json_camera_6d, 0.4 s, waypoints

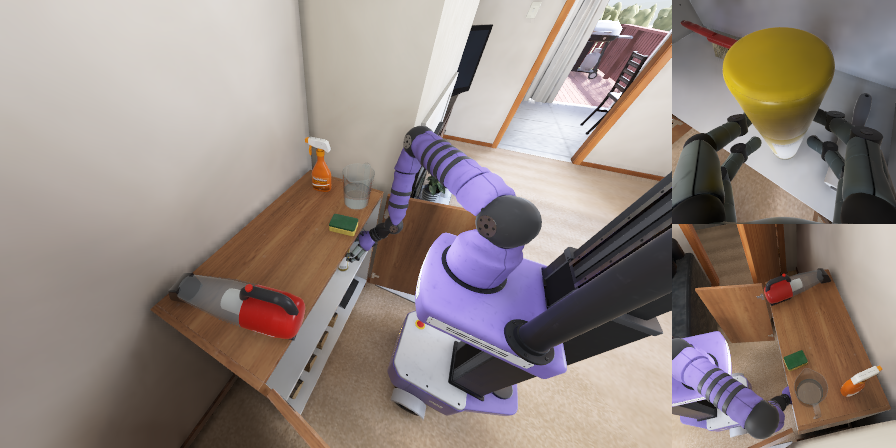R 45 124 1032, -77 48 43, -4 -70 71, 57, tips 18 -37 147, 18 36 147, -18 36 146, -18 -36 147. Camera 1392, 0 -71 -71
{"arm": {"position": [0.045, 0.124, 1.032], "rotation": [-0.642, -0.527, -0.557, -0.037, -0.704, 0.709], "gripper": 0.057, "thumb": [0.018, -0.037, 0.147], "index": [0.018, 0.036, 0.147], "middle": [-0.018, 0.036, 0.146], "ring": [-0.018, -0.036, 0.147]}}

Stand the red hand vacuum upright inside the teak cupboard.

{"arm": {"position": [0.151, 0.085, 0.953], "rotation": [-0.598, -0.334, -0.728, -0.302, -0.748, 0.591], "gripper": 0.104, "thumb": [0.018, -0.061, 0.146], "index": [0.018, 0.060, 0.147], "middle": [-0.018, 0.060, 0.147], "ring": [-0.018, -0.060, 0.147]}}
